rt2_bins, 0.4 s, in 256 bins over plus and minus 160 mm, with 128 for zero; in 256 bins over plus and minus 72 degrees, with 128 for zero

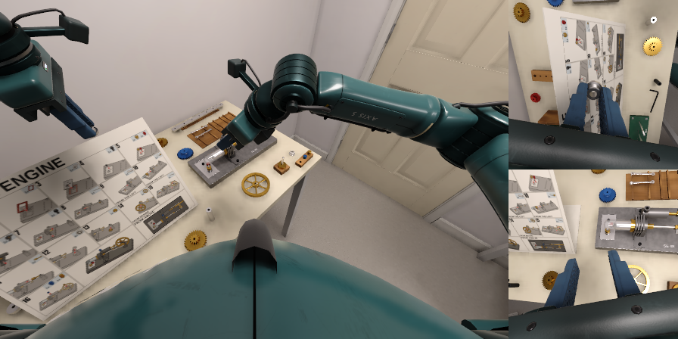R 445 58 266, 33 55 -77, 86 -50 1, 38. L 392 309 340, 17 0 -99, -86 -49 -15, 16. Base. Head 0 50. Camera 106 0 560, 64 0 -77, 0 -100 0

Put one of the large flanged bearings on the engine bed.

0 128 128 128 128 128 128 167 128 128 128 128 128 128 255 188 82 147 128 128
